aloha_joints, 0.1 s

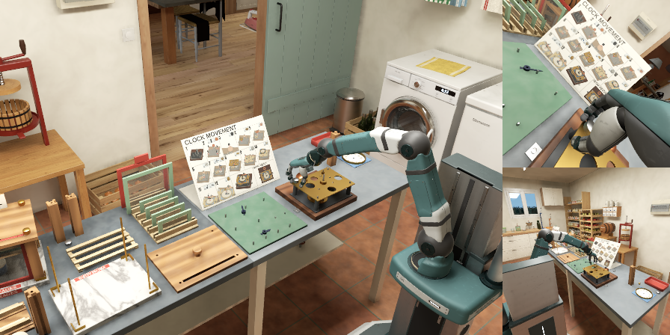R joints 81 20 100 22 0, 169 -582 108, 0 -1 -100, 16 -99 1, 36, tips 16 24 124, 21 70 125, 5 80 127. Torso joints 471. Base. Camera 1305 599 1186, -51 -68 -53, -81 59 3
[1.413, 0.345, 1.752, 0.387, 0.000, 0.37, 0.016, 0.024, 0.124, 0.021, 0.070, 0.125, 0.005, 0.080, 0.127, 0.471, 0.000, 0.000, 0.000]

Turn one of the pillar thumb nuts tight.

[1.473, 0.342, 1.753, 0.397, -0.001, 0.32, 0.015, 0.023, 0.124, 0.021, 0.070, 0.125, 0.004, 0.069, 0.125, 0.471, 0.000, 0.000, 0.000]
